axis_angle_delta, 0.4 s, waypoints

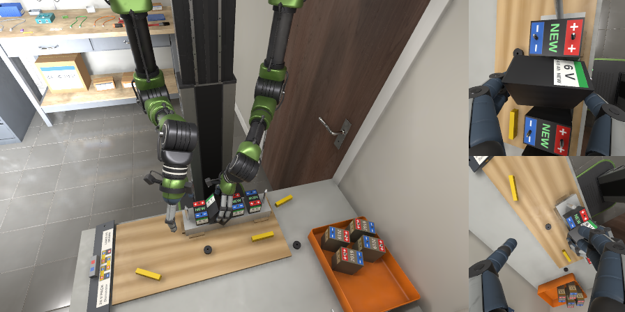R 468 -191 279, 0 0 -100, -89 45 0, 97, tips 0 -57 145, 12 56 147, -12 56 147. L 388 -61 107, 26 -35 -90, -96 0 -28, 93, tips 0 55 145, 12 -55 146, -12 -55 146. Base. Camera 852 -163 901, -65 21 -73, 27 96 4

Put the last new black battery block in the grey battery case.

right position: -0.1 0.0 0.0; thumb: 0.0 0.0 0.1; index: 0.0 0.0 0.1; middle: 0.0 0.1 0.0
left position: -0.1 0.3 2.9; rotation: -0.86 -0.41 -0.30 0.1; gripper: 7.8; thumb: 0.0 -5.0 -1.0; index: 0.0 4.3 -0.6; middle: 0.0 4.3 -0.6
base: 0.0 0.0 0.0
